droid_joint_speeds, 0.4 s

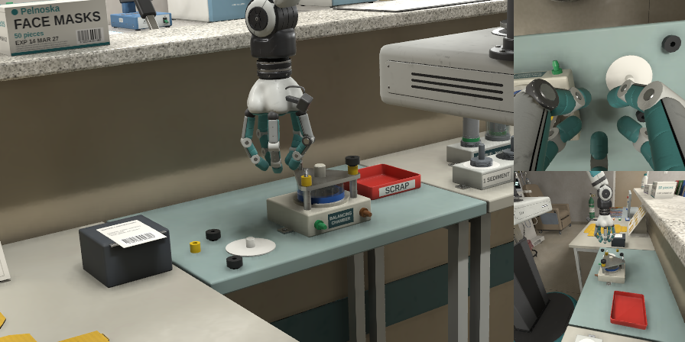R joints -18 38 115 0 27 -12, 504 145 156, 0 0 -100, 87 49 0, 37, tips 0 -26 147, 25 -8 147, 16 21 147, -16 21 146, -25 -8 147. Torso joints 799. Base. Camera -678 972 532, 81 -53 -26, -56 -82 -6

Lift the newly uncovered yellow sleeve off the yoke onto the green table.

[0.36, 0.08, -0.03, 0.05, -0.05, 0.49, 0.77, 0.000, 0.000, 0.000, 0.000, 0.000, 0.000, 0.000, 0.000, 0.000, 0.000, 0.000, 0.000, 0.000, 0.000, 0.000, 0.000, 0.000, 0.000, 0.000]
